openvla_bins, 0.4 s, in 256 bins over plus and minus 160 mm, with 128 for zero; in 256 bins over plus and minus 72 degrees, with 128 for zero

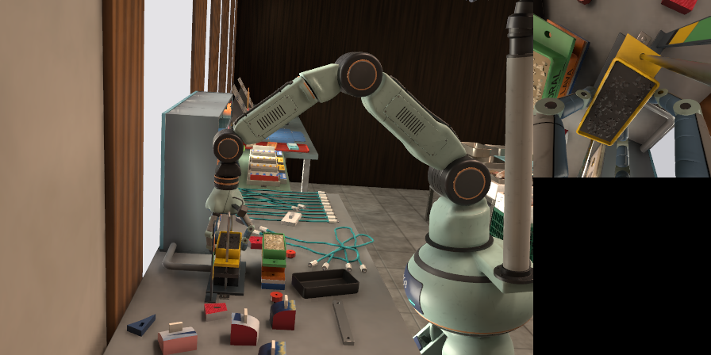R -107 167 1279, -6 97 24, -100 -6 -2, 70, tips 0 -48 147, 35 21 146, -35 21 146. Base. Camera 577, 7 -97 -25

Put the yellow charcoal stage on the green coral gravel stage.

131 88 118 128 128 128 93 128 128 128 128 128 128 129 128 128 128 128 128
